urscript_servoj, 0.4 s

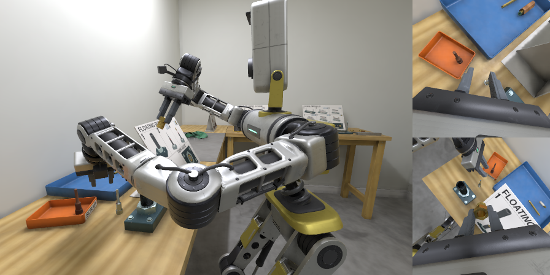R joints 115 33 -72 111 -84 94 -148, 406 -57 293, 45 21 -87, 72 -67 21, 28. L joints 78 22 -62 70 -95 75 -25, 591 30 117, 22 -54 -81, -93 -37 -1, 35. Torso joints 359. Base. Camera 343 614 364, -12 -97 -20, -99 12 0
servoj([2.0019, 0.5729, -1.2543, 1.9413, -1.4602, 1.6464, -2.5830]) # right
rq_move(190) # right
servoj([1.3657, 0.3783, -1.0798, 1.2266, -1.6524, 1.3153, -0.4358]) # left
rq_move(174) # left
set_torso([0.359])
set_base([0.000, 0.000, 0.0000])

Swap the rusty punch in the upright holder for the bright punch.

rq_move(213) # right
servoj([1.3707, 0.3608, -1.0520, 1.1486, -1.5118, 1.4472, -0.7674]) # left
rq_move(170) # left
set_base([0.000, 0.000, 0.0001])
